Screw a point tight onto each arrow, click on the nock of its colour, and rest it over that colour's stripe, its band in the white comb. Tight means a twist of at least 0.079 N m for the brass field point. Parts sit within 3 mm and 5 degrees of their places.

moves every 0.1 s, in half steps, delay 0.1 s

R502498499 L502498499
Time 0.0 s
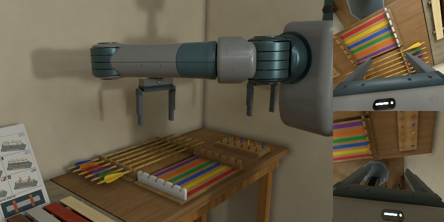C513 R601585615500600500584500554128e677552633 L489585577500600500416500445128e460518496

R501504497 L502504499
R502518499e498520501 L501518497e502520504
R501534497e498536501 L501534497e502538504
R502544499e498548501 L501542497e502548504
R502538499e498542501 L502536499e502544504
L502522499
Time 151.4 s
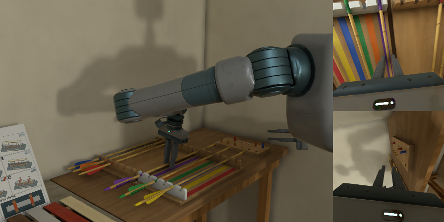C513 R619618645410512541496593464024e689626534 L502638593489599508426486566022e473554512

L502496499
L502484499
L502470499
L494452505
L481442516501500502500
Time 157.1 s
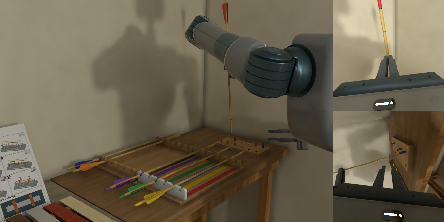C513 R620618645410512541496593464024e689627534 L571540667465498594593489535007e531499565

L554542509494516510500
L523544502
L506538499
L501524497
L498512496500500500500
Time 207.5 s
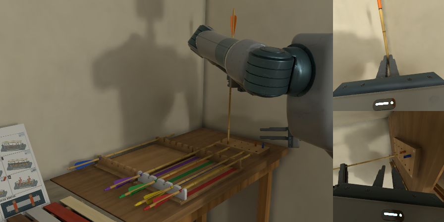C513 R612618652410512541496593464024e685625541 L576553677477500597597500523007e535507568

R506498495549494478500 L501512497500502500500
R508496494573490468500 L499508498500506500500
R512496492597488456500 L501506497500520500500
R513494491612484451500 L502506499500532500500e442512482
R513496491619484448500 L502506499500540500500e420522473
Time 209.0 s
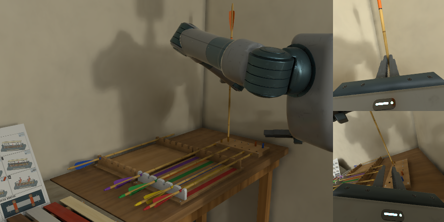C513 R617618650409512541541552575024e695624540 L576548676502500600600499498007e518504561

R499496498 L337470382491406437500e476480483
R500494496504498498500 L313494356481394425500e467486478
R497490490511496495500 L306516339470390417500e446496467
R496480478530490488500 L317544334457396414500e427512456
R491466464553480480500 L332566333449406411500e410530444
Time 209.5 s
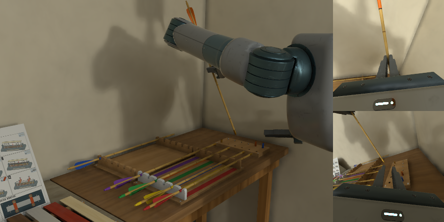C513 R617617649409512540541550576024e696624540 L545542654448520583574461555007e511500556

R488448448582470473500 L355590338444420409500e398536430
R486436436607460467500 L376606340441432409500e396518416
R483426426624456467500 L406622346440446407500e396524407
R483422421632452470500 L431630351440458407500
R483420417637450475500e518484531 L461640359442470406500
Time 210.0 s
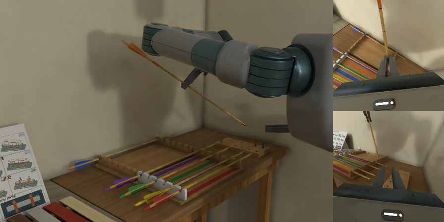C513 R614608640404511528527493596024e701622541 L515560622447579531506467594007e491504542

R483420417638450481500 L484640369447480410500
R484420419640452489500 L503626389456488421500
R487422419640452493500 L516602412465494435500
R489424419639454500500 L517566440478498455500
R490424422635456507500 L515538463488500475500
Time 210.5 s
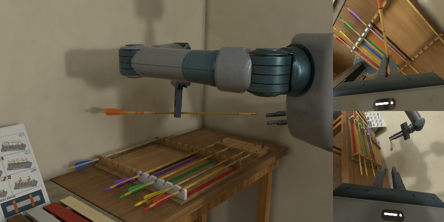C513 R611592623401510504493413549024e705619547 L511587597501600492484508598007e475522525

R493434432619462510500 L510516484495500489500
R495446445597468512500
R497464462565478510500 L501500497
R497478477538486508500
R498488487518494505500
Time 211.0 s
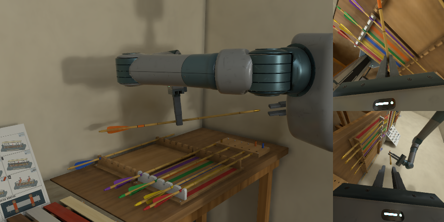C513 R609580611401510487493404474024e704617553 L513592593512598486485515598007e474527523

hold
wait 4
L502498499
L504498498
hold
hold
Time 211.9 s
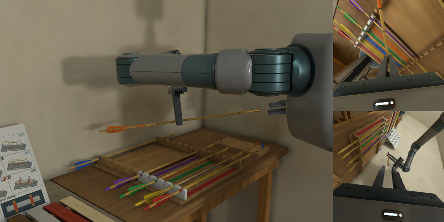C513 R608578609402510484497407463024e704617554 L513592593512598486485515598007e474526523

hold
R489500496
R473502495e473506504
R449504492e457510508
R429506488500498500500e446512509
R424506486e444510508
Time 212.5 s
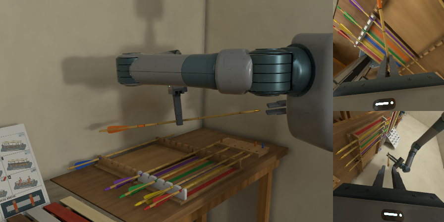C513 R605579609402510484497407463024e701618554 L513592593512598486485515598007e474527523

R430504485
R452502488 L502498499
R474502493500500500476
R489500496
hold
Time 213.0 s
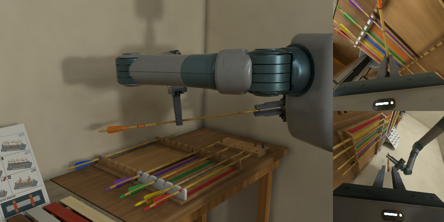C513 R592580607402510483497407463010e692619555 L513592593512598486485515598007e474527523

hold
R499498498493502499500
R501498497454506492500 L504498498503500501500
R501498497410510484500 L504498498504500500500
R501498497375512477500e505498506 L504498498510500502500
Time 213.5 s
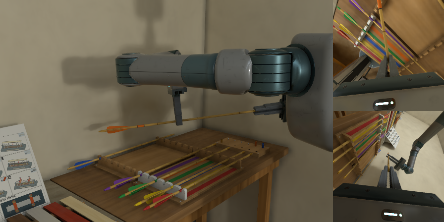C513 R592580607402510483496405469009e692619555 L513592593512598486485515598007e474527523

R499498498358514474500 L503498501517500503500
R499498498353514474500 L501498502524498504500
R498498496353514473500e507496505 L501498502529498504500
R500498496353514473500 L501498502532498506500
R501498497353514473500 L502496504534498505500e474500448
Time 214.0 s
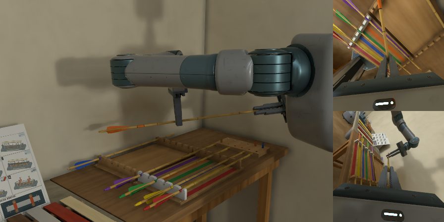C513 R592580607402509483482428567009e694619556 L512592594509600501483501599007e470527517

R501498497353514473500 L503496505537498506500
R501500497353514473500e508496507 L503496505537498506500
R501498497353514473500 L502496504536498505500
R499498498353514473500 L502496504536498505500
R499498498353514474500 L502496504536498505500
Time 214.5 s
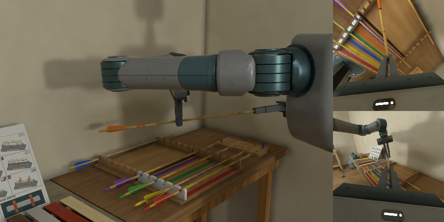C513 R592580607402509483485515598009e697618557 L512592595505597523482478596007e465528506

R501500497353514474500e511494508 L502496504538498505500
R501500497353514474500 L504496503538498505500
R501498497353514473500 L504496503538498505500
R501498497353514473500e512492510 L504494503536498505500
R499498498353514474500 L502494504536498505500
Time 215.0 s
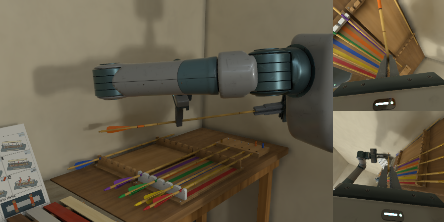C513 R592580607402510484503593536009e700617558 L512592596500588548481453586007e462532495

R499498498352514475500 L502494504536498505500
R499500498352514475500 L503494501536498505500
R501498497352514475500e514490511 L503494501536498505500
R501498497353514474500 L503494501531498505500
R501498497353514474500 L503494501527500505500
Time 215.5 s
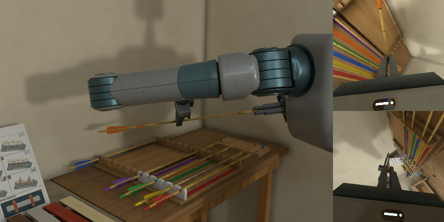C513 R592580607402510484519568429009e704615559 L512591597495572570481431570007e460538486

R500498500353514474500e514488511 L504496500520500504500
R500498500356514475500 L504496500514500502500
R500498500390510481500
R501498497434506488500
hold
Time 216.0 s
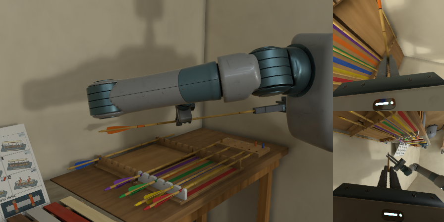C513 R592580607402510483515480403009e708612561 L512590597493563577482423561007e460543482

hold
hold
hold
R499498498503500501511
hold
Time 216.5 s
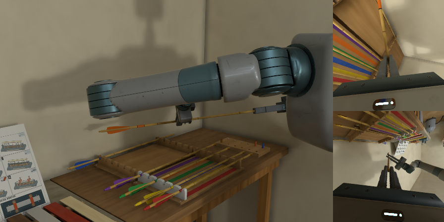C513 R592580607402510483513473405009e709612561 L512590597493563578482423561007e460543481

hold
hold
R502498499517498503500
R502498499559494511500 L501500497497500499500
R502498499603490518500e479512493 L501500497493500499500
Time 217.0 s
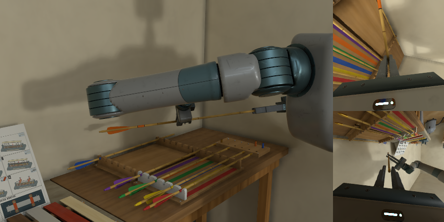C513 R591580607402510483514478404020e708612561 L512591597494563578482423561007e460543481

R501498497632488524500 L501500497486502498500
R501498497642486526500 L503500496479502497500
R502498499647486526500 L503500496471502496500
R504500498647484527500e474512493 L503500496466504495500
R504500498649486526500 L504500494463504494500
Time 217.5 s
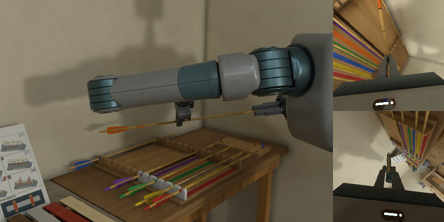C513 R591580607402510484519565426020e705614560 L512591597495572569482431570007e460540484

R504500498647486527500 L504500494461504493500
R501498497647486526500 L503500492459504494500
R501498497647486526500e479508497 L504500494459504494500
R502498499648486525500 L504500494459504494500e515468562
R502498499649486526500 L504500494458504492500
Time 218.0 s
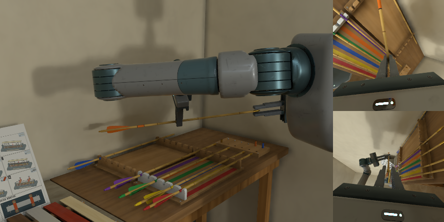C513 R592580607402509484508599511020e701616558 L512592596500587549482452586007e462532494

R502498499649486526500e481506498 L505500491458504492500
R503500496647484526500 L505498491459504494500
R501498497647486526500 L503498492459504494500
R502496499647486526500e482506500 L503496492459504494500e527480569
R501498497647486527500 L503498492459504494500
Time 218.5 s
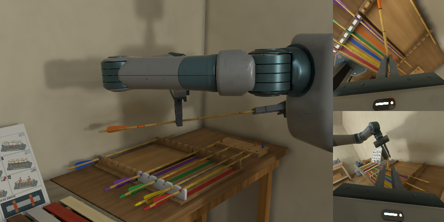C513 R591580607402510483487530595020e697618557 L513592595507598518483483597007e465528507

R501498497649486526500 L503498492461504493500
R501498497649486526500e483504497 L503498492461504493500
R502498499647486526500 L503496492462502495500
R502498499647486526500 L503496492462502496500
R502500499647486526500e486504498 L504496494467502496500
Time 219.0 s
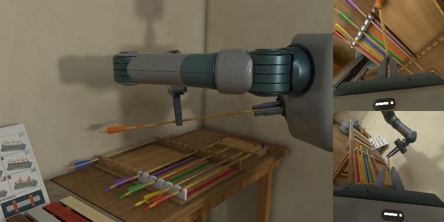C513 R591580607402510483481432571020e694619556 L513592593512599490485512598007e472525520

R504498498647486527500 L504496494473504495500
R503498496647486527500 L503496496480502496500
R501498497638486526500 L502496495487502497500
R500498496597490516500e487502500
R501498497554494509480
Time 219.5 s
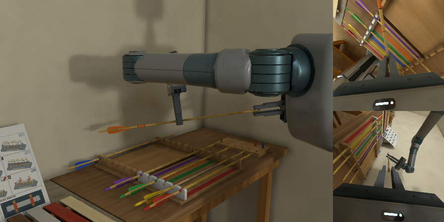C513 R592580607402509484495403477020e693619555 L513592593514595473487529595007e478525529

hold
hold
hold
R502498499488502499500
R502498499448506490500 L502498499503500501500
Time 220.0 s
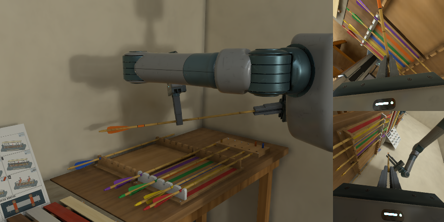C513 R592580607402510483497407463009e691620555 L513592592514595473487529595007e478525529

R501498497404510483500 L500498500507500501500
R501498497372512476500 L500498500513500503500
R501498497358514474500e505496506 L500498500520500504500
R501498497355514474500 L500500500527498505500
R501498497353514474500 L499500503534498505500
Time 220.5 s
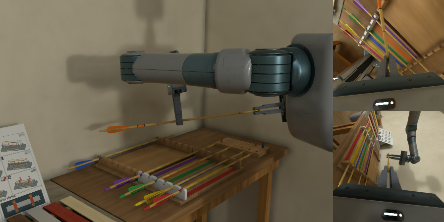C513 R592580607402510483487404524009e693619555 L513592593513597478486524596007e476525527

R501498497353514473500e508496507 L499500503537498506500
R501498497353514473500 L500498504539498507500
R502498499353514473500 L500498504541496506500e467500438
R502498499353514474500e508494507 L500498504541496506500
R502498499353514474500 L502496504541498506500
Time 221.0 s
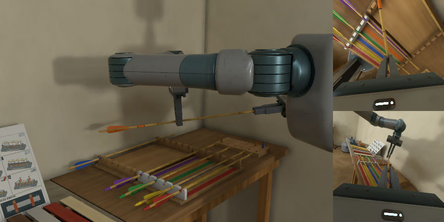C513 R591580607402510483482486597009e695618556 L513592594508599507483495598007e469526515

R501498497353514474500 L502494504541498506500
R503500496353514473500e512492507 L501496502541498506500
R503500496353514473500 L501496502541498506500
R502498499353514473500 L500496504540498505500
R502498499353514474500 L500496504541498506500
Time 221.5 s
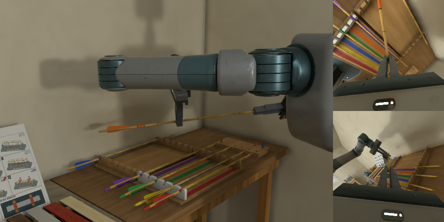C513 R591580607402510484498579561009e698617557 L512592595503594535481466592007e464527502

R502498499352514475500e511494508 L500496504541498506500
R504498498352514475500 L502494504543498506500
R504498498352514475500 L501494502541498506500
R502498499353514474500e513490509 L501492502541498506500
R502498499353514474500 L501492502538498505500
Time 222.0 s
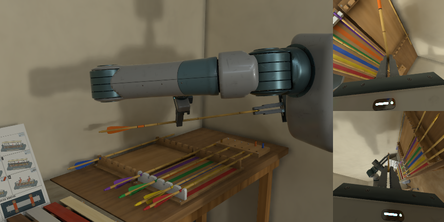C513 R591580607402510484515591462009e702616559 L512591596497580560481440578007e461533491

R502498499353514474500 L503494501536498505500
R504498498352514475500e516490510 L503494501529500505500
R504498498352514475500 L503496501522500505500
R502498499358514474500 L503496501514500502500
R502498499395510481500
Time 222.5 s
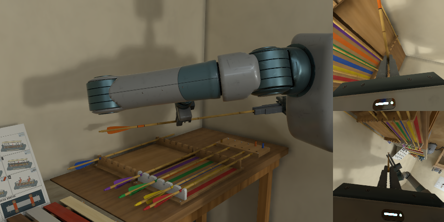C513 R591580607402510483517510402009e706614560 L512591597493565576482424563007e460540483

R502498499439506490500 L502496499504502500500
hold
L503498496
hold
hold
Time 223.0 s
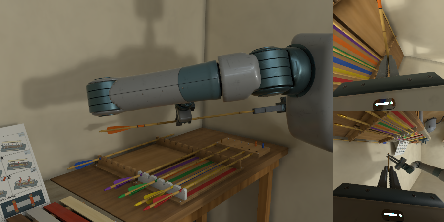C513 R591580607402510484513473405009e708612561 L512591597493563578482423561007e460541482

R502496499500500500511
hold
hold
hold
R503498496522498505500e487506497
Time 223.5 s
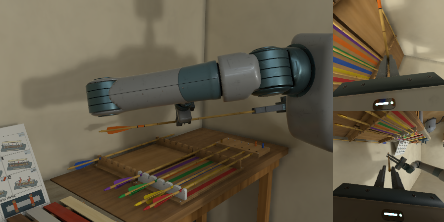C513 R591580607402510484513473405020e708612562 L512591597494563578483423561007e460541481

R503500496564494513500 L502498499497500499500
R501500497608490520500 L502498499493500499500
R501498497634486523500 L503498496486500498500
R502498499644486525500e475512495 L503500496479502497500
R502498499647486526500 L503502496471502495500
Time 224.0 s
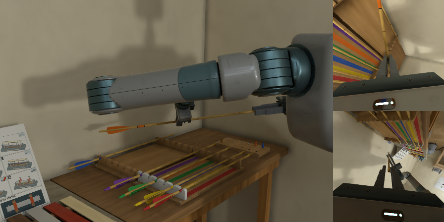C513 R591580607402510484518521404020e706614560 L512591597494565576482425563007e460540482

R502500499647486527500 L502502495463502494500
R502498499647484527500 L504502494461504493500
R502498499647484526500e477508494 L504500494459504494500
R504498498647486526500 L504500494459504494500
R501498497647486526500 L504500494459504494500
